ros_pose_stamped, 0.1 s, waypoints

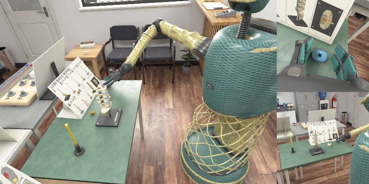R 717 -612 34, 73 -33 -59, -41 -91 0, 62. Base. Camera 885 670 860, -26 -76 -60, -92 38 -8
pose: {position: {x: 0.7172, y: -0.6123, z: 0.0337}, orientation: {x: 0.873, y: -0.187, z: 0.440, w: 0.096}}
gripper: {position: 0.0625}
base: {forward: 0.0000, left: 0.0000, turn_left: 0.000}

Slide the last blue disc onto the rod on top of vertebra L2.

pose: {position: {x: 0.7181, y: -0.6129, z: 0.0314}, orientation: {x: 0.873, y: -0.187, z: 0.439, w: 0.095}}
base: {forward: 0.0000, left: 0.0001, turn_left: 0.001}
